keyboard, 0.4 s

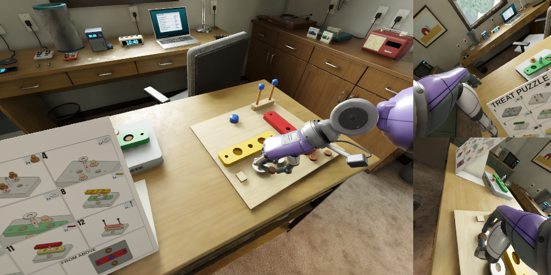R 177 401 265, 1 100 0, -98 1 19, 8, tips 18 30 107, 18 62 109, 7 44 64, -10 42 57. L -513 95 44, 0 100 0, 46 0 -89, 96, tips 15 12 123, 21 -106 124, 4 -106 125, -13 -107 122. Base. Head -27 45. Camera 442, 0 71 70, 100 0 0

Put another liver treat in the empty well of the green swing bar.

R> a86 r28 w12 q1 x8
